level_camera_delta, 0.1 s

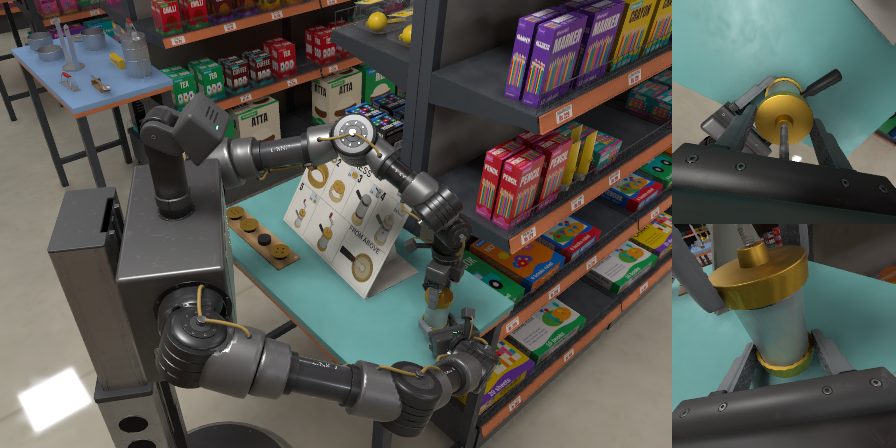R 255 1090 997, -27 34 90, 96 0 29, 67. L 254 1001 1003, 0 100 0, 55 0 84, 68. Base. Camera 1929, 0 62 79, 100 0 0

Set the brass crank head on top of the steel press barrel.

R500502500500500500487 L499502500500561500488 B500500500
